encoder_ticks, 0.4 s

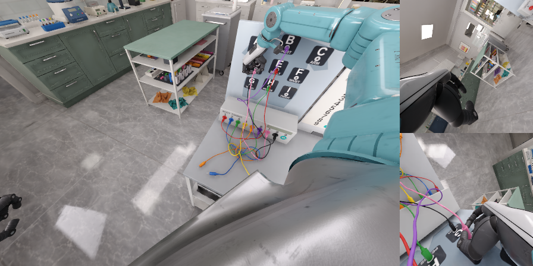R joints -52 111 50 68 100 -65 -47, 489 -599 271, -14 -50 -86, 76 50 -42, 2, tips 19 35 106, 19 58 108, 7 46 63. L joints -9 21 29 128 63 -61 -45, 429 338 182, 55 -6 -83, -71 50 -50, 13, tips 18 -27 107, 17 -67 108, 7 -43 74. Torso joints 347. Base. Head -33 52. Camera 117 -41 596, 51 -34 -79, -55 -84 0
1457,3312,2616,2827,3183,1306,1508,2,19,35,106,19,58,108,7,46,63,1948,2282,2380,3507,2768,1355,1534,13,18,-27,107,17,-67,108,7,-43,74,347,0,0,2048,1669,2640

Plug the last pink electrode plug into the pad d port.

1468,3330,2568,2812,3214,1333,1498,0,19,47,100,21,46,100,7,45,62,1948,2281,2377,3503,2767,1357,1531,12,18,-27,107,17,-67,108,7,-43,74,349,0,0,2048,1670,2640
